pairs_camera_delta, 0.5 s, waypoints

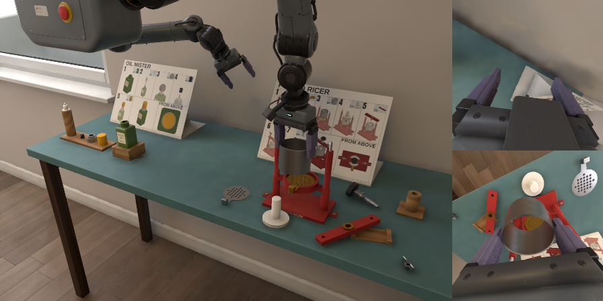R 184 -7 1021, 10 86 51, -73 -28 62, 86. L 60 -283 1520, 56 60 57, 83 -36 -43, 94. Base. Camera 1549, -2 -89 -45

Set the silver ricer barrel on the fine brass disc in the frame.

R: position x=+27 y=+11 z=+56 rotation rx=+2.0 ry=+19.8 rz=+8.2 grip=-10 | L: position x=+0 y=+0 z=+0 | base forward=+0 left=+0 turn_left=+0.0
